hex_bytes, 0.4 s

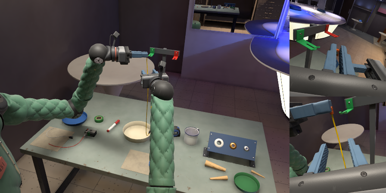R 31 449 1008, -23 5 97, 97 0 23, 42. L 12 381 1053, 99 4 13, 13 -8 -99, 8. Camera 977, 1 50 87, 100 -3 0

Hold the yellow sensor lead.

7EF81D98A7FF800800AC37FE7FF8037FF800800FFF
